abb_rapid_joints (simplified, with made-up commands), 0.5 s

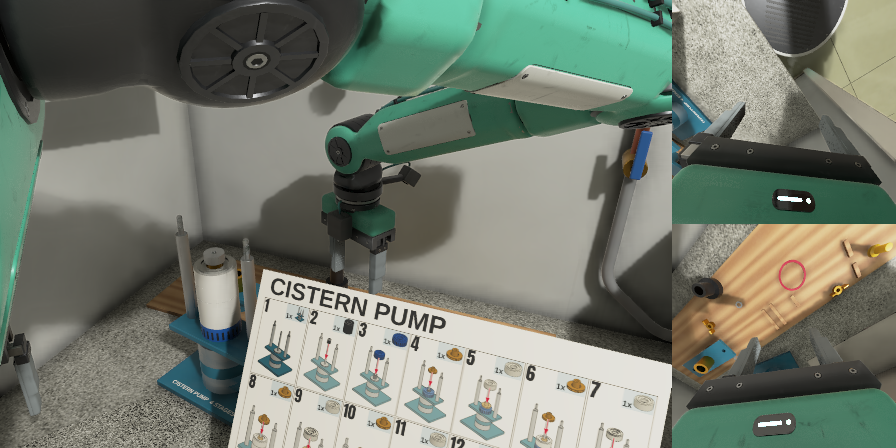R joints 41 74 -70 100 71 -66 -82, 469 -494 935, 0 0 -100, -94 -33 0, 73. L joints 13 10 -54 116 18 -115 61, 347 3 942, 0 0 -100, 0 100 0, 110. Torso joints 837. Base. Camera -203 -198 1402, 83 -32 -46, -36 -93 0
T_ROB_R: MoveAbsJ [40.8,73.7,-69.5,99.6,71.5,-65.9,-81.9], v10, fine, tool0;
T_ROB_R: g_MoveTo 73.5;
T_ROB_L: MoveAbsJ [13.4,9.8,-54.4,116.0,18.3,-114.8,61.1], v10, fine, tool0;
T_ROB_L: g_MoveTo 110.0;
Set_torso [836.7];
Set_base [0.0,0.0,0.0];

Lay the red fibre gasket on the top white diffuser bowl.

T_ROB_R: MoveAbsJ [38.3,70.8,-73.7,83.3,75.7,-55.2,-110.2], v300, fine, tool0;
T_ROB_L: MoveAbsJ [13.4,9.9,-54.4,116.1,18.3,-114.9,61.1], v10, fine, tool0;
Set_base [0.0,-0.1,0.0];
